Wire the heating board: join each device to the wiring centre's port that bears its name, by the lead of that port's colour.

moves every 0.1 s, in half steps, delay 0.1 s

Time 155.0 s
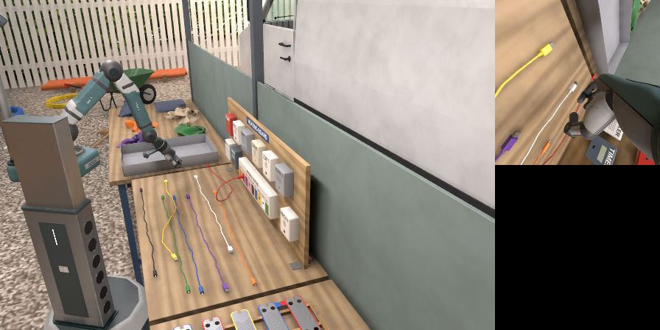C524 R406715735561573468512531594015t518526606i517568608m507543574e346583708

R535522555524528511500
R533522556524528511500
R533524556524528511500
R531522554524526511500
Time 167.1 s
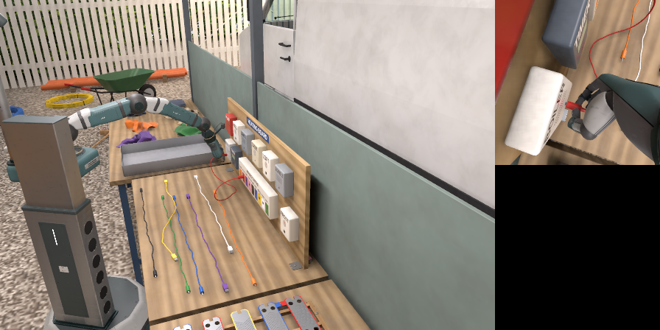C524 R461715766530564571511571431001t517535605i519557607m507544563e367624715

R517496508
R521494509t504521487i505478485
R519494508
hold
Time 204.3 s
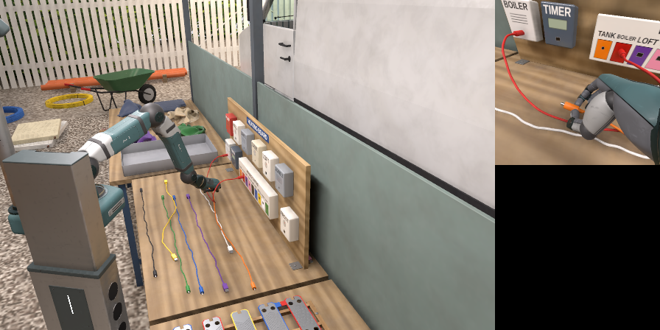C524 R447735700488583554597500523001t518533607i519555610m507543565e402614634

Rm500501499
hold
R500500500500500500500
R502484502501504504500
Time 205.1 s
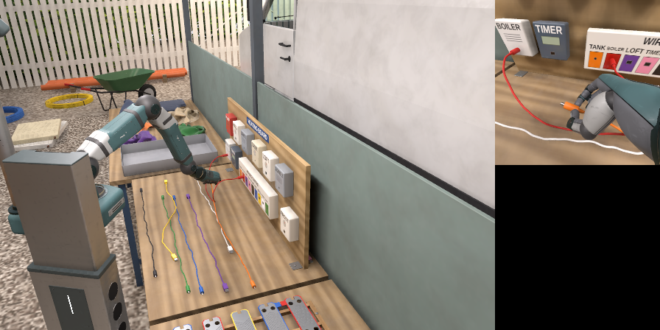C524 R448724702485579560599510513002t518533607i519555610m507544563e400606632

R516452493510526522500
R518454483508526522500
R520454476508528522500
R523456468508530522500
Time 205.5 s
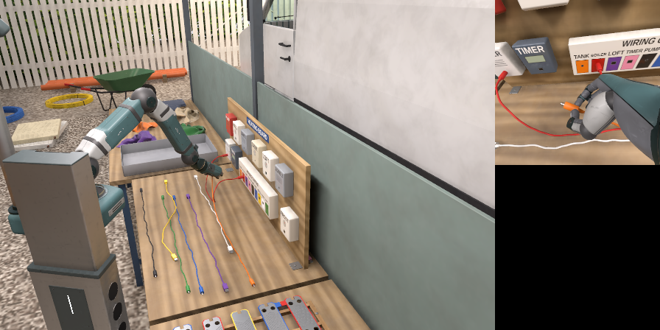C524 R451713700485571568596526495002t518533607i519555610m507544563e398598627

R527458461506530522500
R530458455506530520500
R531458451506530520500
R532458447504530519500
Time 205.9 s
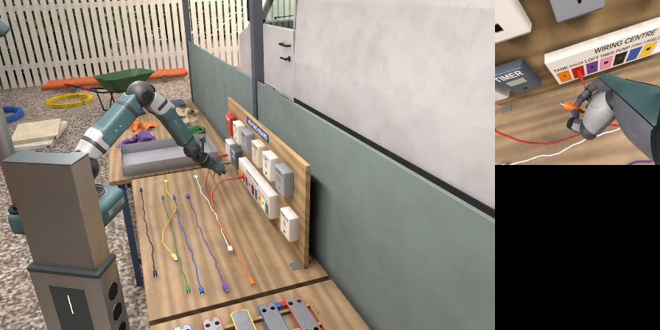C524 R457704692490566575588541475002t518533607i519555610m507544563e397590621

R532458444504532517500
R534460438504532517500
R534462436503532517500
R536460436503532517500
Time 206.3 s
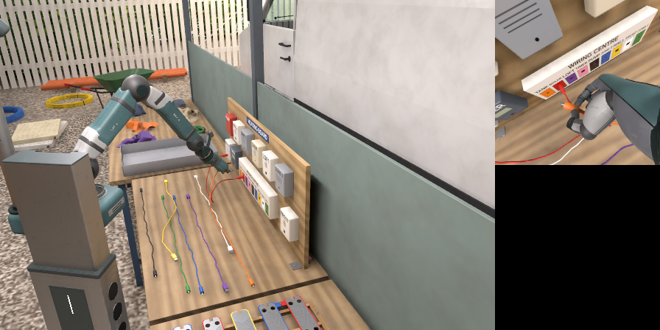C524 R464695680500562578574553458002t518533607i519555610m507544563e396583613

R538460435503532517500
R541462431503534515500
R541462431503534515500
R541464431503534515500
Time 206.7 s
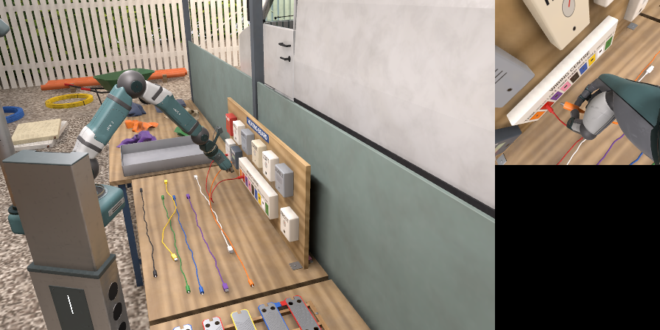C524 R473686664513561578552563443002t518533607i519555610m507544563e395576603

R545464432503534515500
R547466434503532515500
R547468441503532515500
R547474453501530515500
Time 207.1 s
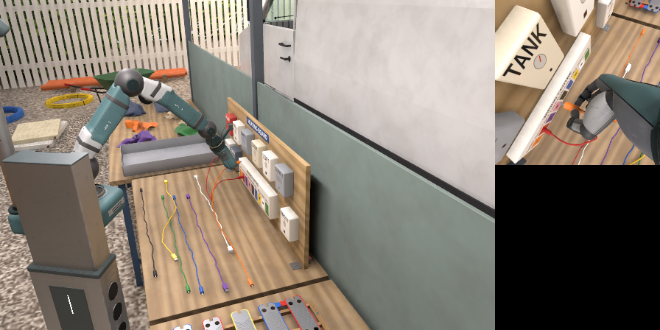C524 R482679652524561576532569435002t518533607i519555610m507544563e396574598

R546482467501524513500
R537490481500516508500
R518494492501508504500
hold
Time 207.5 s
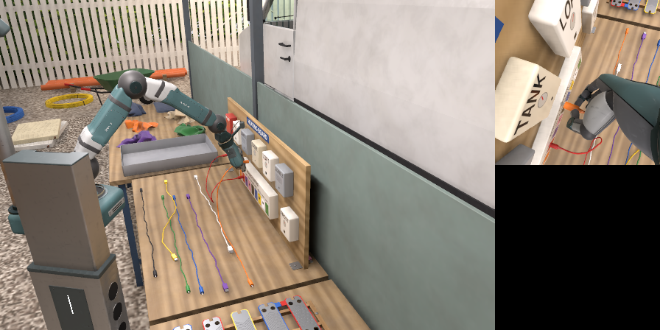C524 R490676646530562572516571432002t518533607i519555610m507544563e399576596

hold
hold
hold
hold
R515502505500502502500
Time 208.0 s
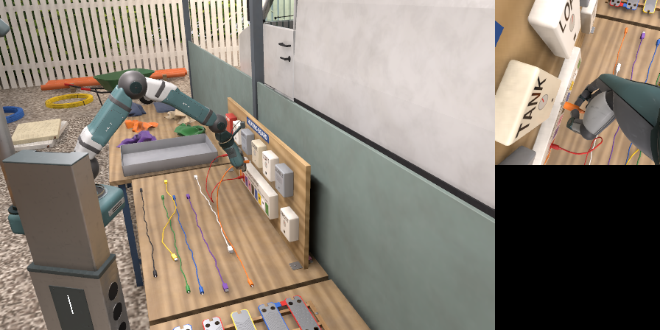C524 R490675646531562572516571432002t518533607i519555610m507544563e399576596

R527504510500504502500
R525504509
R511502504
R504498501500500500500
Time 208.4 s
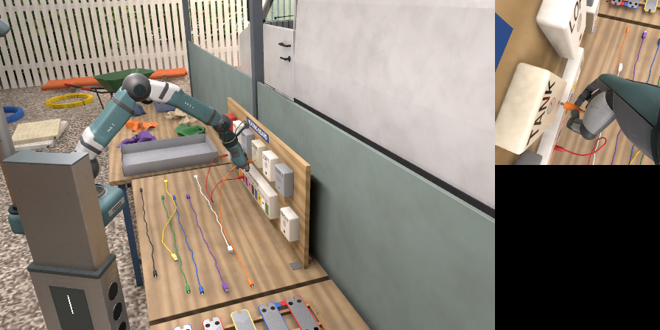C524 R494676647531563571514571431002t518533607i519555610m507544563e402579597

R506498499
R510498500
R510498500
R510498502
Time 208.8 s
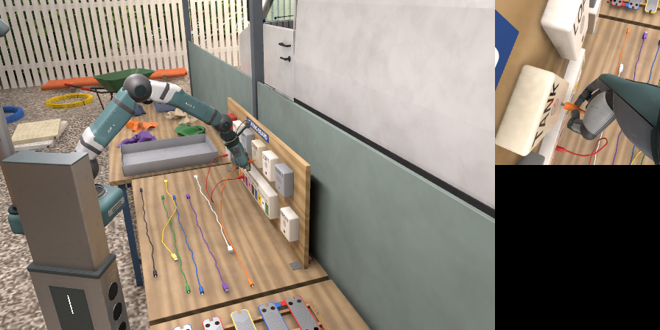C524 R495676647531563571514571431002t517533607i519555610m507544563e403579597

R512498503
hold
hold
hold
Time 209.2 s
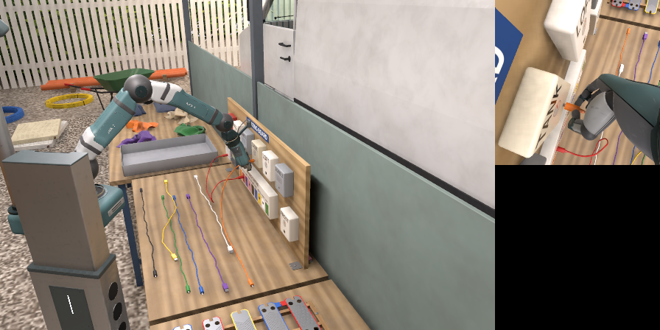C524 R496675647531563571514571431002t516533607i519555610m507544563e403580598

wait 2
R511498504t505518489i505480485
R513496507t505522485i505477481
R517496508i506476481m500501500
R517496508t505523485
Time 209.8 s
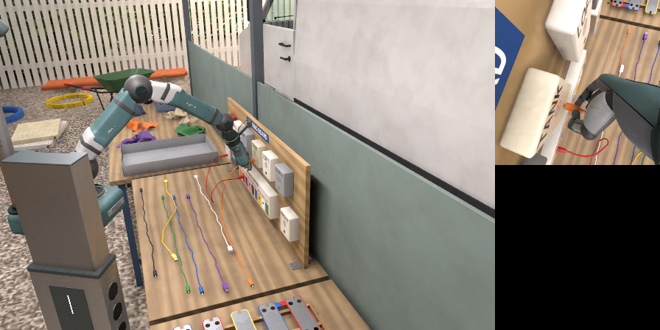C524 R497675648531563571514571431001t516533607i518556610m507544563e404581598

R517496508
R521496509
R521496509
hold
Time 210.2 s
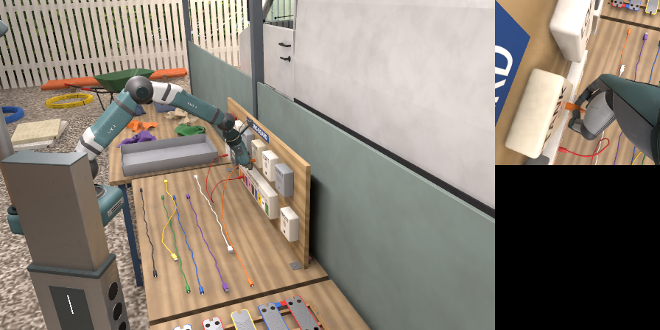C524 R498675648531563571513571431001t515534607i518556610m507545563e404581598

hold
R511498504
R503498503
R498498500
R494500499
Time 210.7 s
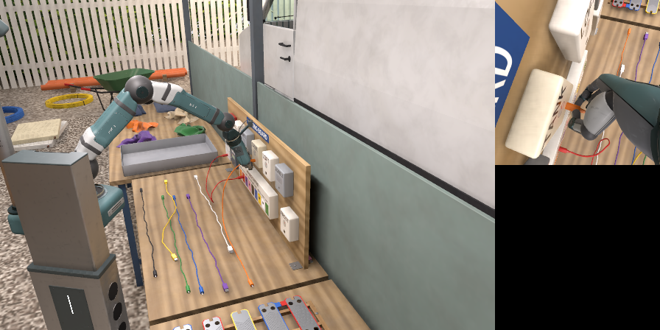C524 R498675648531563571514571431001t516534607i518556610m507545563e403580598

hold
R496498499
hold
hold
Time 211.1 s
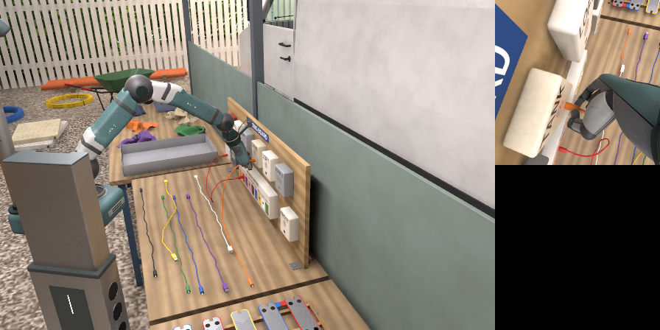C524 R497675648531563571514571431002t517534607i518555610m507545563e403580598

Rt501513493i503486492
R497496497t499500500i500499500
Rt500498500i500502500
R497496497500498500500t500495500i499504499
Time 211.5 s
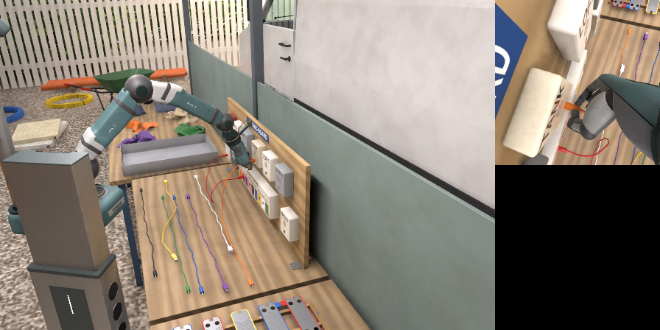C524 R497675648531563571514571431002t517533608i518556610m507545563e403580598

R492490488494488499500t500490499i499512498m500499503
R490484471488476497500t500490500i499514497m500498506
R490494449485470495500t500497499i499509498m500498507
R494512431483466494500i500502499m500499507
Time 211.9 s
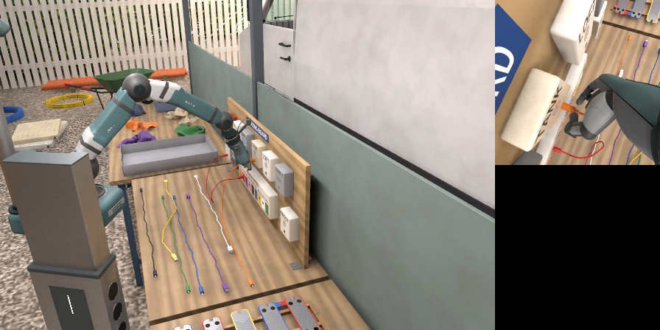C524 R495673644523566571523567430018t517523607i517568608m507544567e401577594

R497530420483466494500t500503499m500500505
R503540411483466492500m500501504
R504548405481468492500i500499500
R504552403481468492500
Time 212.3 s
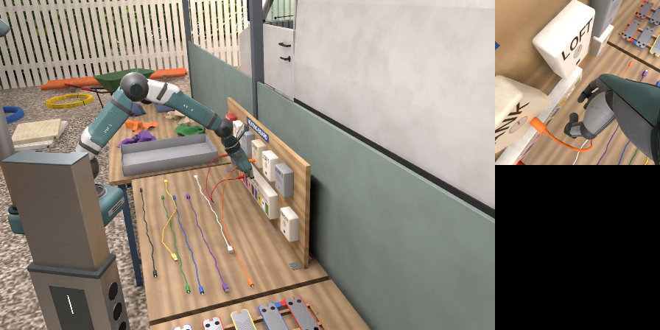C524 R494680626510574566544556430015t517526606i517568608m507544573e403577588

R504554403481468492500
R504554403481468492500
R506554405479468491500
R505552407479468491500
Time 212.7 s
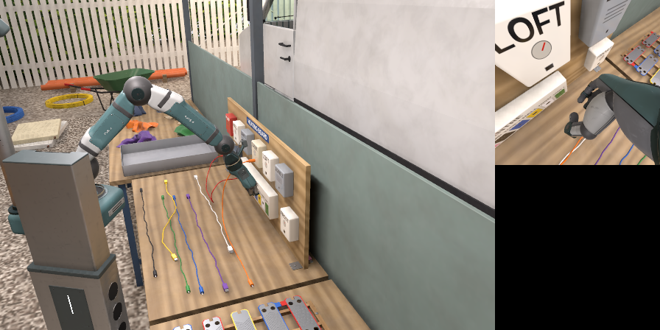C524 R495690608501582558561545435015t517526606i517568608m507544574e407579583

R505550409479468491500
R502548413479468491500
R501544416479468493500
R501542420479470493500
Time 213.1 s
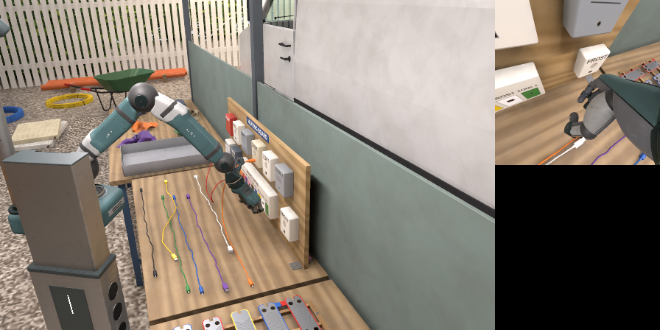C524 R496702587494590542579530447015t517526606i517568608m507544574e413584574

R502538423477470491500
R501538427477470491500
R500534433477470491500
R497532436477470491500
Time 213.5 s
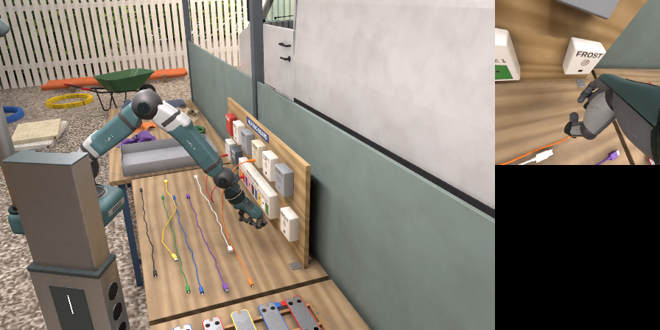C524 R496710573491596528590520460015t517526606i517568608m507544574e416588569

R499528438475470493500
R498526440475472493500
R500524445475472491500
R497524448475472493500
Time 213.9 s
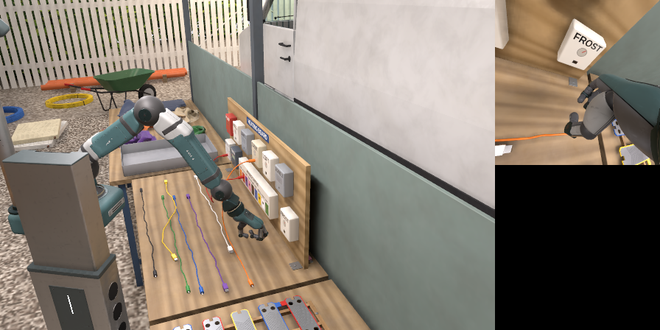C524 R496716559493599509597509478015t517526606i517568608m507544574e418591564

R496522452473472492500
R495520456473472492500
R495520458473474492500
R494518460473474492500
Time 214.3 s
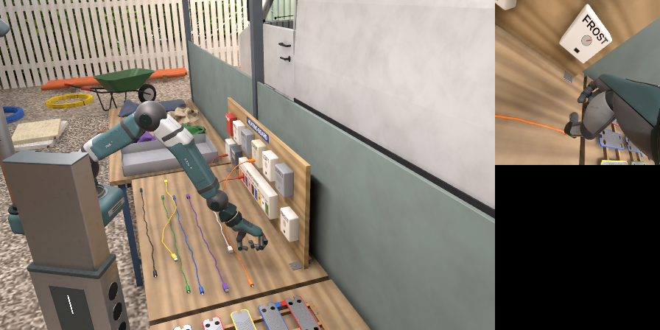C524 R496721549499599489600501498015t517526606i517568608m507544574e420594560

R495516464473474494500
R495516466471474494500
R495518468471476492500
R494518472471476492500
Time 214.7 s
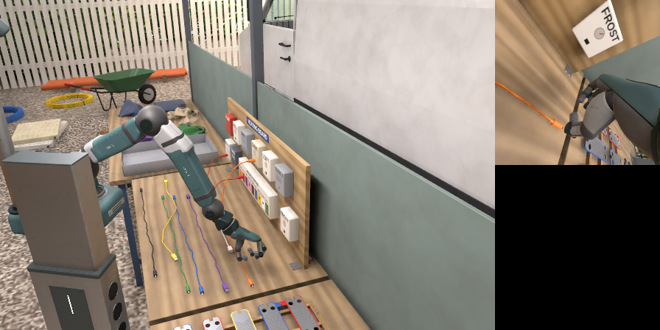C524 R495725540508595469598497517015t517526606i517568608m507544574e421597557

R495520476471476494500
R496522479471476494500
R496530481471478494500
R497532485473480494500
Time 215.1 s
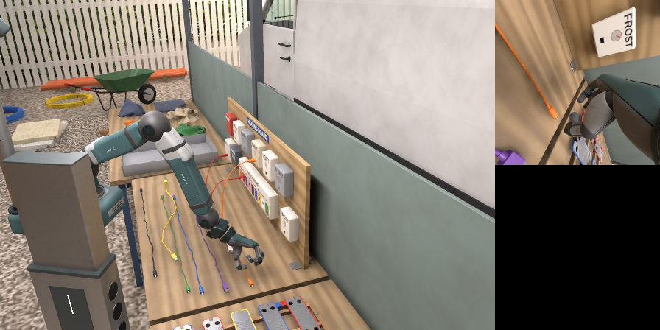C524 R494729534521584450593498537015t517526606i517568608m507544574e424604554

R498522491482488496500
hold
hold
R500498500500500500500
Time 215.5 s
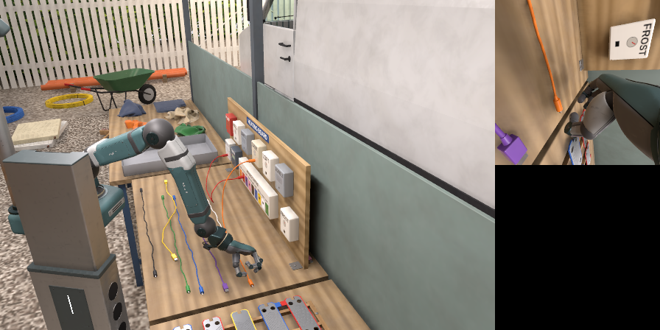C524 R494733532527578444590500544015t517526606i517568608m507544574e425607554

hold
hold
R499520504
R498538508500498500500
R499542506
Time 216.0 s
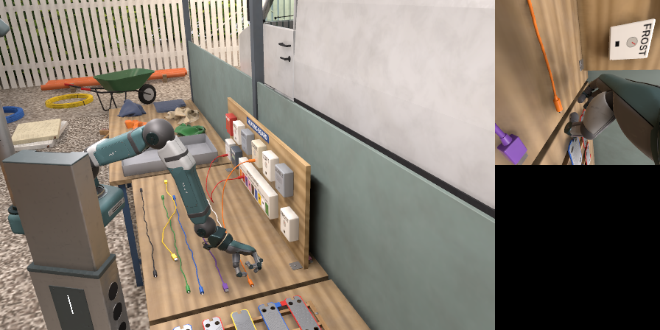C524 R494734532527578444590500544015t517526606i517568608m507544574e426608554

R500536500
R501530496
R501526496
R500514498500500498500
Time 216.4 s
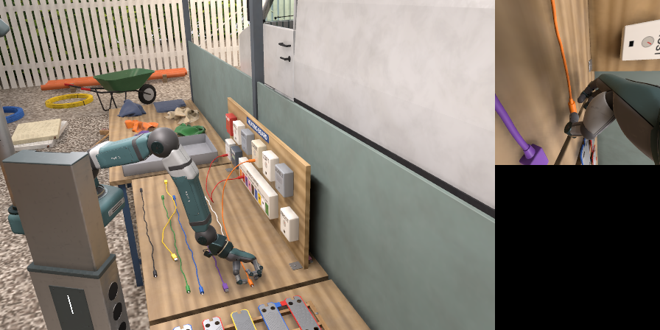C524 R494742532527578443590501544015t517526606i517568608m507544574e428615553

hold
hold
hold
Rt501504500i501495500
hold
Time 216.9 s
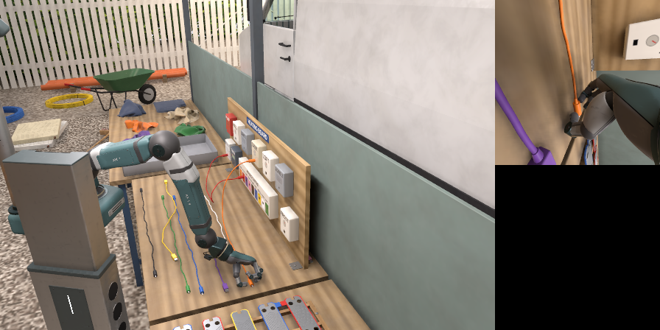C524 R494744532528578443590500544015t517526606i517568608m507544574e429617553

hold
Rt500503500i500495500
Ri500495500
Rt500502500
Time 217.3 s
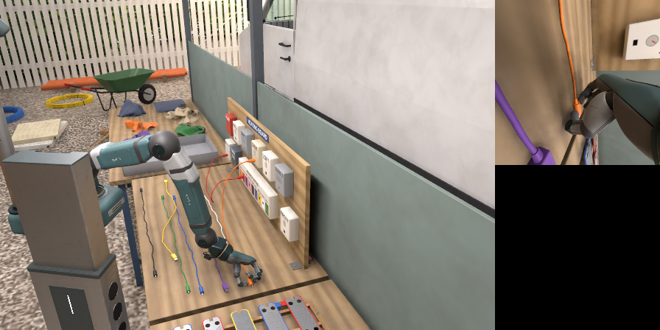C524 R494744532528578443590500544007t518531606i518562608m507544574e429617553

Rt500502500i500495500
Rt500503500i500495500
Rt500499500i500499500
Rt501504498i501497498m500500499
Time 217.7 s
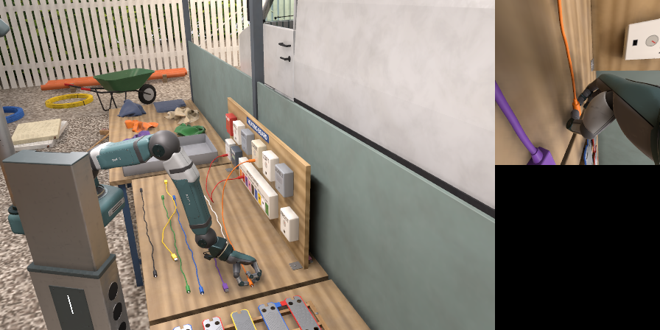C524 R494744532528578443590500544004t517532607i518558608m507544574e429616553

Rt501509495i501493495m500500497
Rt501512494i502490494
R500500500500500500500t501509495i502492495m500500497
Rt501507496i501493496m500500497
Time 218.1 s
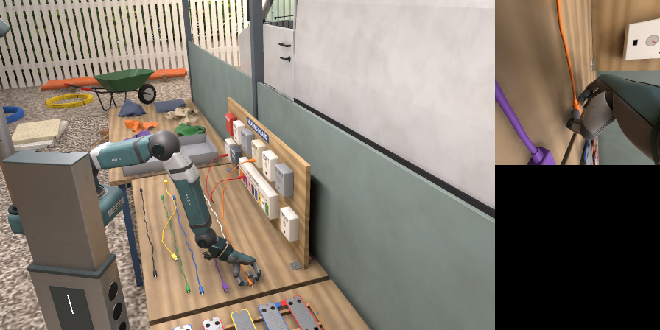C524 R494744532528578443590500544003t517533606i518558607m507544572e429617553

Rt501504498i501496498m500500497
R500494500t501503498m500500497
R500484500m500500497
R499468504m500500497
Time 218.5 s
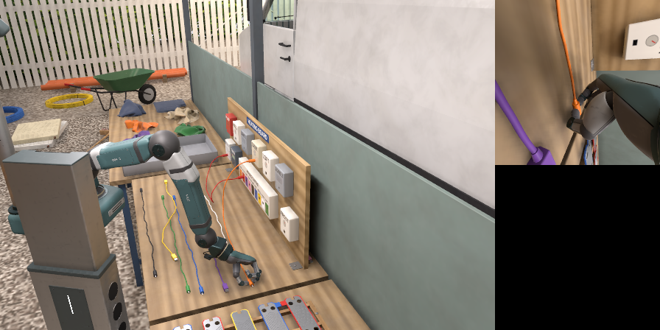C524 R494743532528578443590500544003t518533606i519558607m507544568e429615553

R498458508
R498456508t500503498m500500497
R498460508500500500500
R497476505
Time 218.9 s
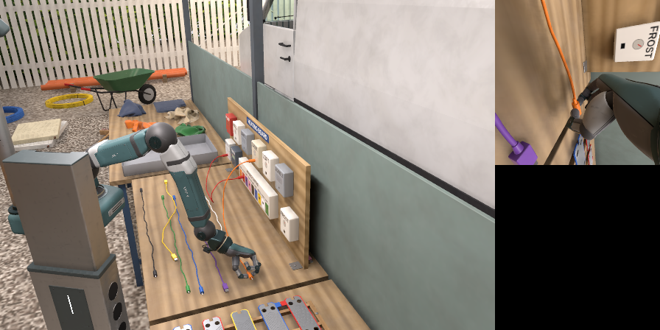C524 R494736533528578444590500544003t518533606i519558607m507544565e427609554

Rm500501498
hold
R500500498500500500500
R500500500
hold
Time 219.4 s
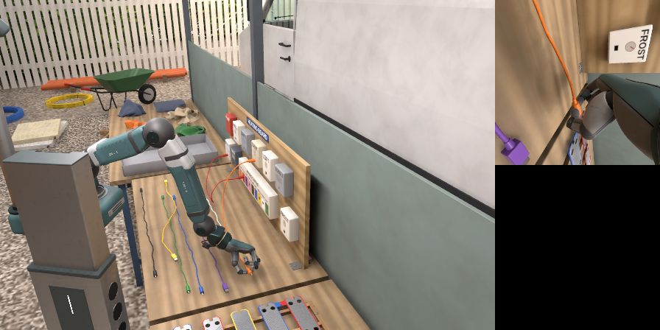C524 R494733534528578444590500545003t518533606i519558607m507545562e425606555

R493488513498496500500
R478464536496490501500
R465450560494484501500
R455452578494482501500t500504498
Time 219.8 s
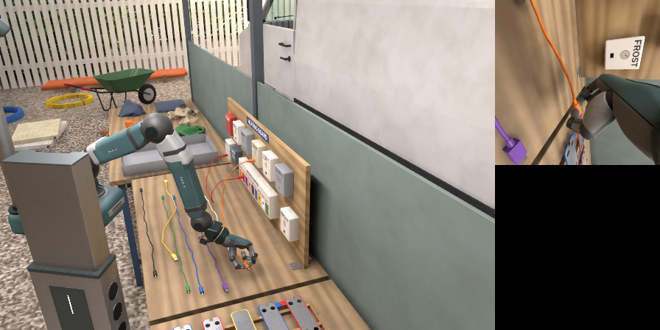C524 R491728539531577444587501549003t518533606i519558607m507545562e424603557

R453462588495478503500t500505497i501494497
R452468592495478503500t500506496i501493496
R451472594495476503500t500508496i501492496
R453474594495474503500t500509495i501491495
